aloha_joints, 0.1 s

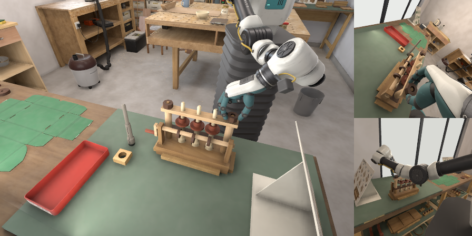R joints 54 -8 45 -41 -112 104, 580 -257 234, 1 0 -100, -32 -95 0, 28, tips 14 25 124, 24 66 126, 7 68 126, -10 42 56, -22 42 51. Torso joints 447. Base. Camera 1037 -430 607, -76 0 -65, -1 100 1
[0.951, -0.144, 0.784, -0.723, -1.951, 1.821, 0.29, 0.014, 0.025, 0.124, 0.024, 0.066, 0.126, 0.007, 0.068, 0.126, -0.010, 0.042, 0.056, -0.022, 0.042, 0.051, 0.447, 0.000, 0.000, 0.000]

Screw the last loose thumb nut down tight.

[0.994, -0.140, 0.709, -0.681, -1.981, 1.925, 0.29, 0.015, 0.024, 0.124, 0.024, 0.068, 0.126, 0.007, 0.070, 0.126, -0.010, 0.042, 0.057, -0.022, 0.042, 0.051, 0.447, 0.000, 0.000, 0.001]
